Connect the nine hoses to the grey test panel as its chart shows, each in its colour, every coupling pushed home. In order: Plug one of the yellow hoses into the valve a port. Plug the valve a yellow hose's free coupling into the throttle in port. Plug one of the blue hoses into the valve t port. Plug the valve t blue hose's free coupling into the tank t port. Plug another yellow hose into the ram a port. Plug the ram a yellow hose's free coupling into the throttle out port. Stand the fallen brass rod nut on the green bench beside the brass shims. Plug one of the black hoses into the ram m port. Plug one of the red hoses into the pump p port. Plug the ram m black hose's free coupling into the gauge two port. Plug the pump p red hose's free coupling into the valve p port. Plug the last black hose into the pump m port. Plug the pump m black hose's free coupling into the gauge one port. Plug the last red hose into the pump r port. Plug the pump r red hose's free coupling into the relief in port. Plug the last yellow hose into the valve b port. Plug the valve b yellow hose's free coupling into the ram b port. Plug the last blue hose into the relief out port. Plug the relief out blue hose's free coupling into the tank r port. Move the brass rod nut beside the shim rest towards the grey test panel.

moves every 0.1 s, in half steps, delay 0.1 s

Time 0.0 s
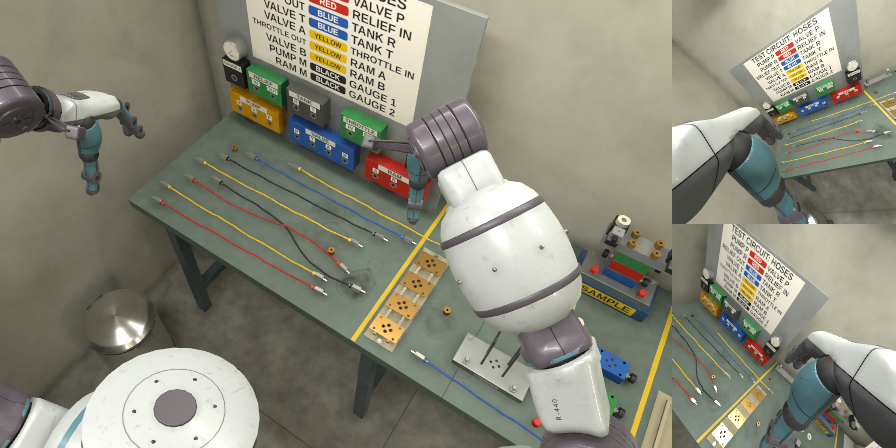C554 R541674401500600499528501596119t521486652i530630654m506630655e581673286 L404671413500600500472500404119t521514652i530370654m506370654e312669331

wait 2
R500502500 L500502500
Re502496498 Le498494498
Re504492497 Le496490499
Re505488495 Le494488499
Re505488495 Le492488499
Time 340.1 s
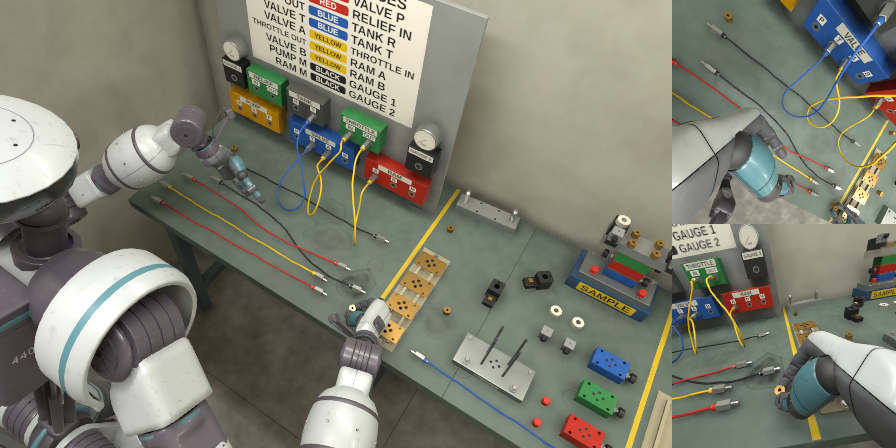C554 R517809408462577552581500559002t520543653i524574655m509556578e482758255 L452775477566540437505413450017t521468653i523414656m508446593e318780470

hold
R500504500
R500508500
R500512500
R500512500
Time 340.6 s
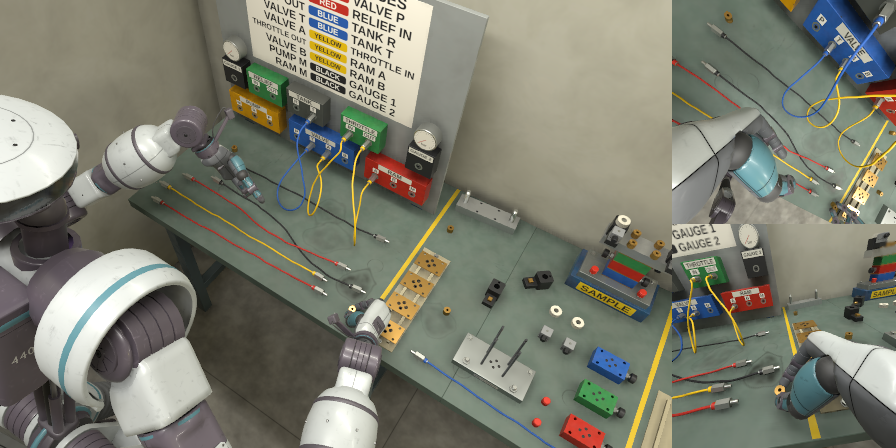C554 R517810407462577552581500559002t520543653i524574655m509556578e481758255 L452775477566540437505413450017t521468653i523414656m508446593e318780470

R500512500
R500500500
hold
hold
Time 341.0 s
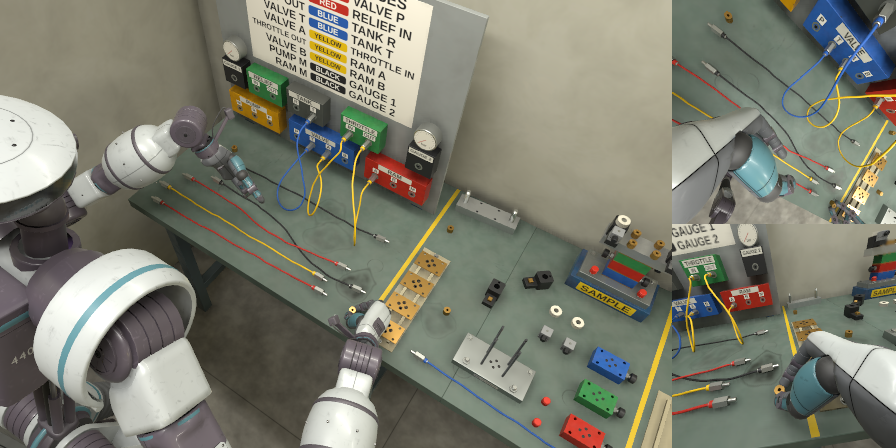C554 R518812407462577552581500559002t521543653i524574655m509556578e481758255 L452775476566540437505413450017t521468653i523414656m508446593e318780470

hold
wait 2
Rt501512496i502487496
R500500500500502502500t501505499i501495499
Rt500499500i500501500
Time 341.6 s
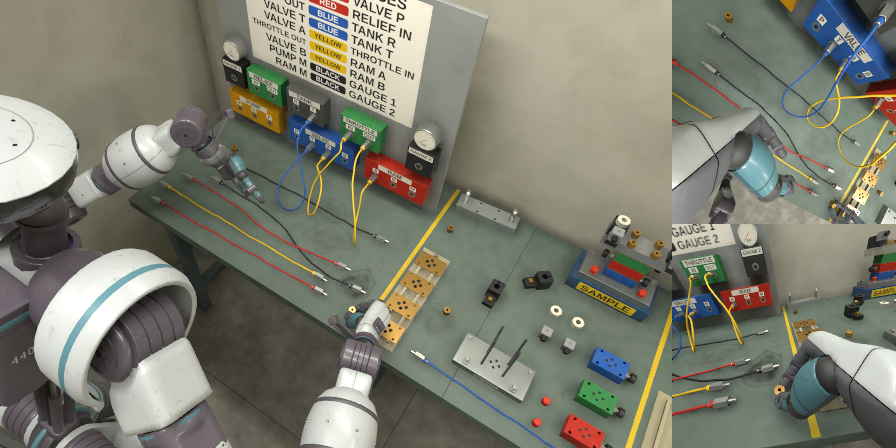C554 R517812407462577552581500559002t520543653i524574655m509556578e481758255 L452775477566540437505413450017t521468653i523414656m508446593e318780470

R500500500500500500500
Rt500499500
Rt500499500i500500499
Rt500498500i500502500
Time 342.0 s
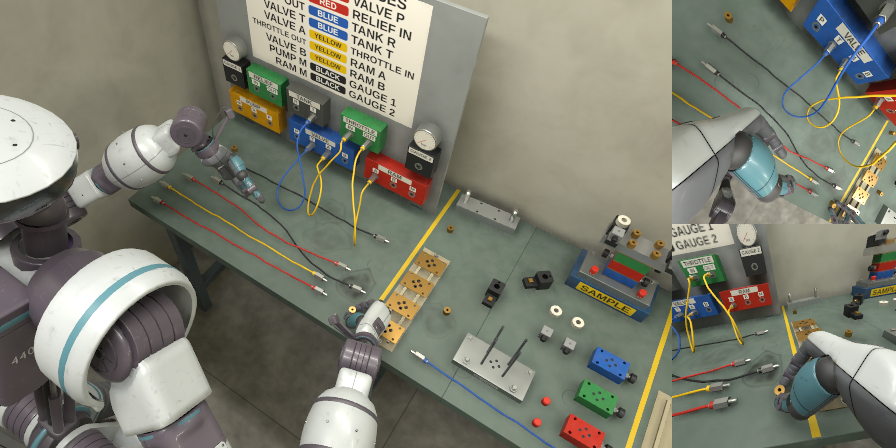C554 R517812407462577552581500558004t520541653i524576655m509556578e481759255 L452775477566540437505413450017t521468653i523414656m508446593e318780470

R500498500t500494500i499506500m500500502
R500484500t501490500i499509500m500499506
R500464500t501490500i499509500m500497507
R500444500t501494500i499505500m500499508
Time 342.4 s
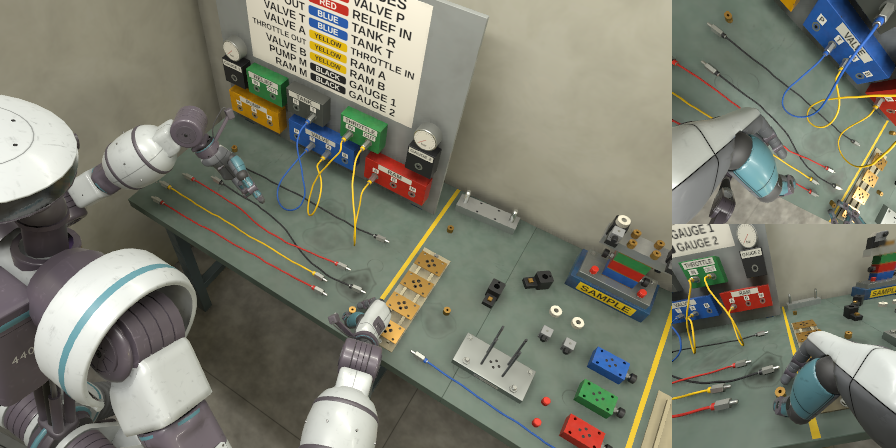C554 R517809408462577552581500558015t521533653i523583655m509555582e481758255 L452775477566540437505413450017t521468653i523414656m508446593e318780470

R498434500m500500508
R500438500m500501506
R500452500
R500472500m500500502
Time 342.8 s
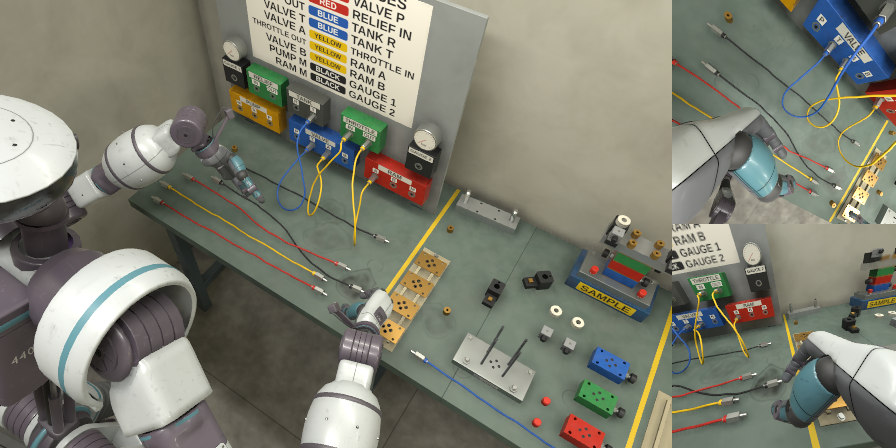C554 R517796408463577552581500558020t521529653i522586655m509554591e483755254 L452775477566540437505413450017t521468653i523414656m508446593e318780470

hold
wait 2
Rt500499500i500502500
Rt500490502i499513502
Rt500475502i499528501
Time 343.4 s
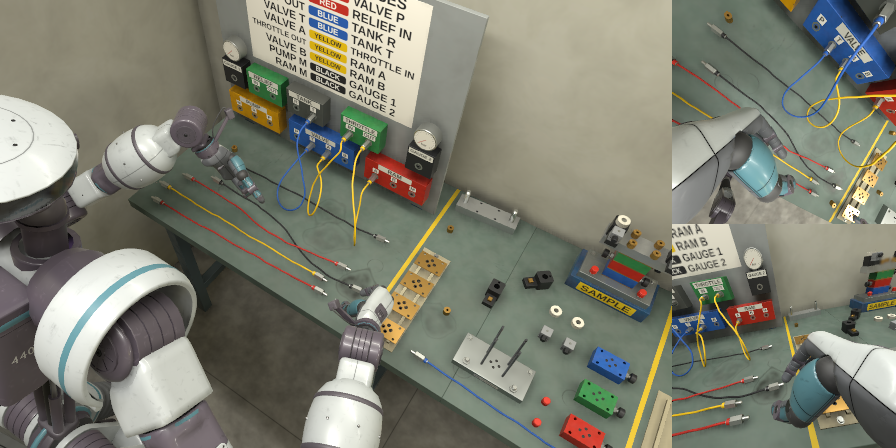C554 R517794408462577552581500558020t521529653i522586655m509554593e484753253 L452775477566540437505413450017t521468653i523414656m508446593e318780470

Rt500464499i499535498
Rt500468497i500529496
hold
Rt500492498
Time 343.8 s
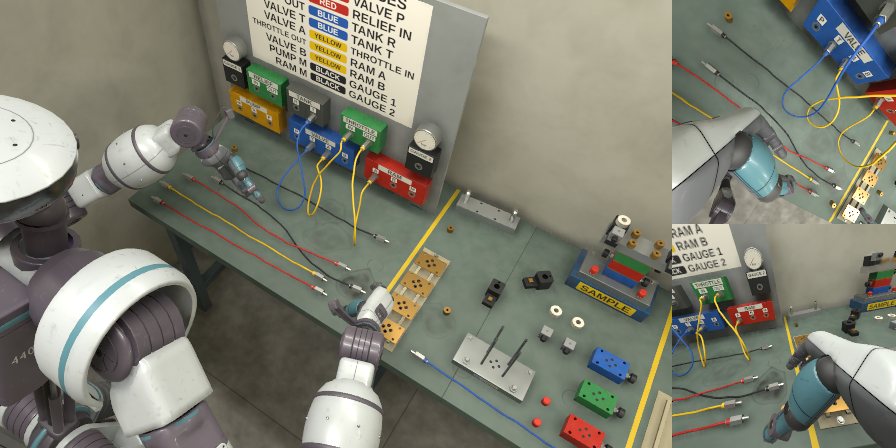C554 R517794408462577552581500558074t521494654i521623654m509554593e484753253 L452775477566540437505413450017t521468653i523414656m508446593e318780470

hold
hold
hold
R507498519495496495500t500501501i500492502 L515500490
R514496538490492487500t500504501i500489502 L529500479
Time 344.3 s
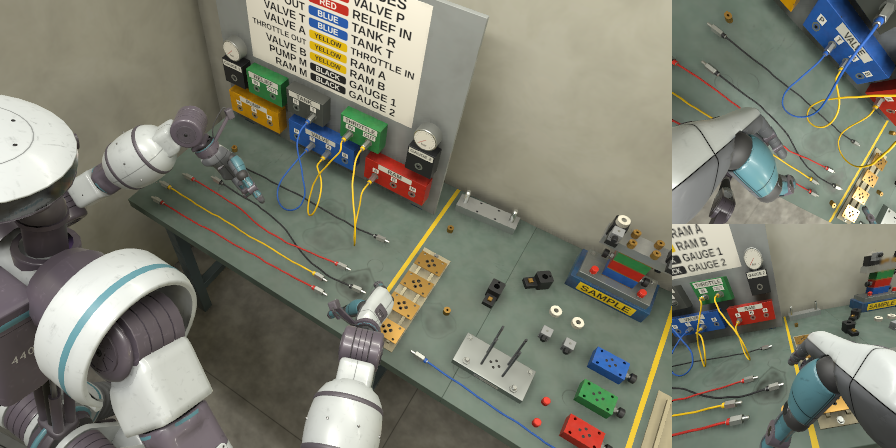C554 R517794408462577552581500558084t521487652i521629653m509554593e484753253 L452775477566540437505413450017t521468653i523414656m508446593e318780470

R521496557487488484500t500508501i500487501 L544502471
R525496565485488482500t500510501i500489500e591478564 L551502467
R525494567483488480500t501512501i500490500e593474572 L551500465
R525492565483486480500i500490500e571496578 L547498466
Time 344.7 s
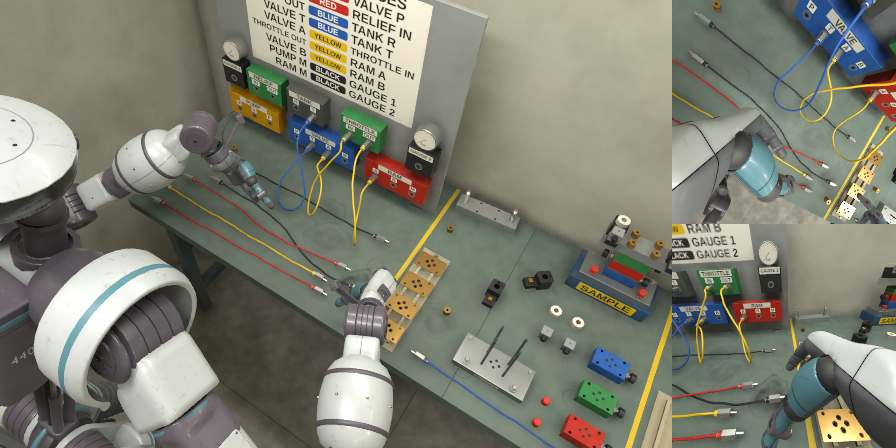C554 R521794418467584542576497565070t521493653i521614655m509554593e499752265 L460775471566540437505413450017t521468653i523414656m508446593e326782469

R524492563485486480500t500504499i500490494e538538585 L545500466
R525494567484486478500t499502498i501490488e512572599 L538500472
R524494573482486479500t499505499i502491484e498588616 L529498479502500500500
R525492581482486477500t500508500i503491487e497582630 L518496489
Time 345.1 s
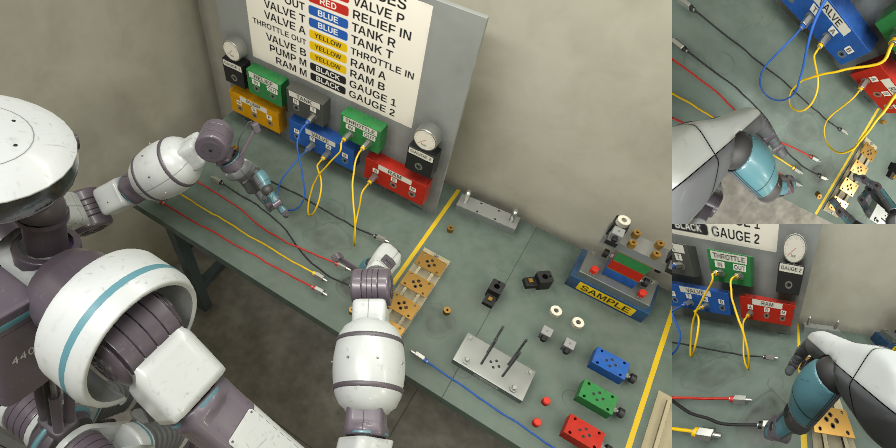C554 R527793432477593528568495573053t521503654i522599649m509554593e508758283 L470775464566541437505413450017t521468653i523414656m508446593e336784468

R526496585480484475500t500508498i502491492e515550629 L508502497
R529500591480482475500t501510492i502490497e530518625
R531510594480484475500t502512484i500497499e532502621
R530532588484488478500t502511482i500497500
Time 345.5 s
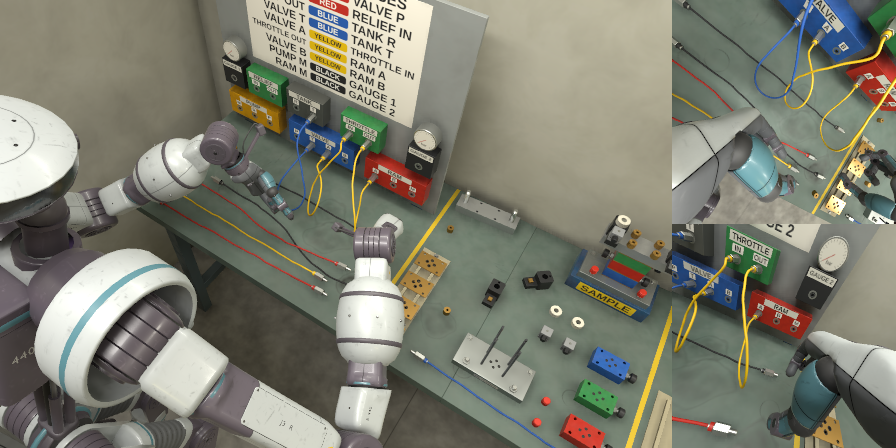C554 R532793447489598514559495580039t521511652i525589635m509554593e511769311 L473775463566541437505414449017t521468653i523414656m508446593e339784468

R528554576490492485500t501510488i500498500
R521562557495496493500t501509494
R516552538t500499502i500499500
R509534519t500499501i500497499m500500498
